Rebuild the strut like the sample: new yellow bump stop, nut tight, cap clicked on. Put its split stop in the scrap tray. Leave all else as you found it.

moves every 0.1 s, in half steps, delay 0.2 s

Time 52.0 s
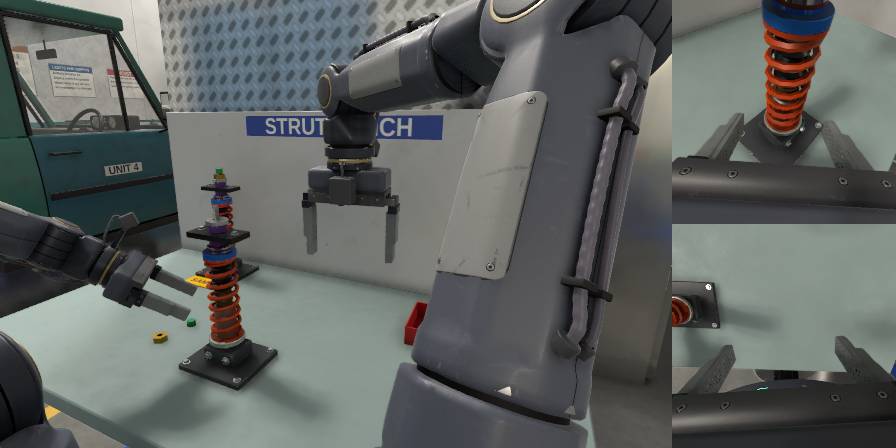C516 R507556390500600500595500468110e541489319 L439585412583553517521500402086e359510344

L542498506
L530502504
L516500500
L506498500502500500500
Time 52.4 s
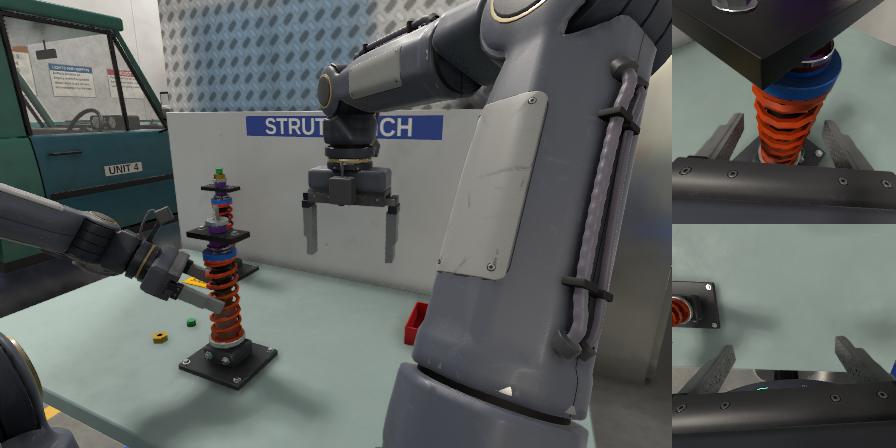C516 R507556390500600500595500468110e541489319 L453584414583553517520500402086e363511352

hold
L500498498500500500460
L500498498500500500460
L500498498500500500460
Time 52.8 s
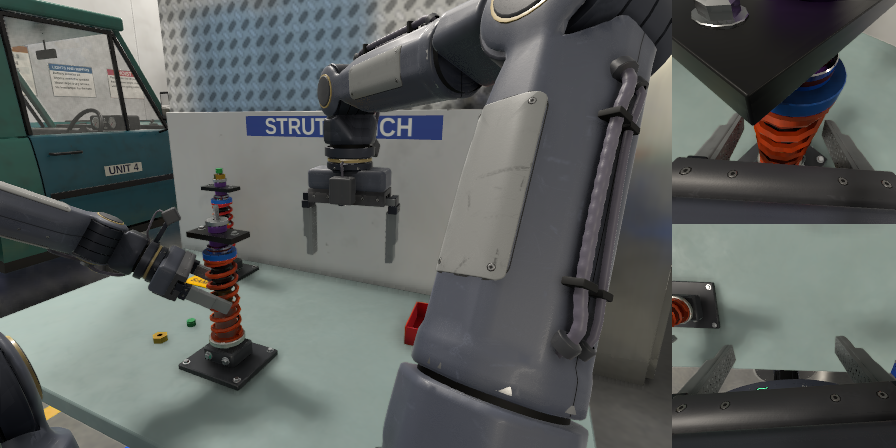C516 R507556390500600500595500468110e541489319 L454584414583553517520500402086e363511353

hold
L500500498500500500460
L500500498500500500460
L500500498500500500490
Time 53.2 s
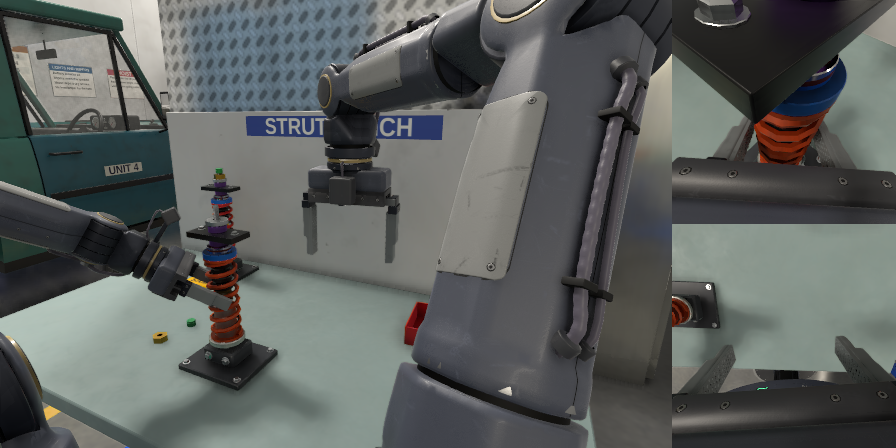C516 R507556390500600500595500468110e541489319 L454584414583553517520500402057e363511353

L500500498500500500490
L500500498500500500490
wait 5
L502492498
L502482498
L502464498
L502450498
L502444496
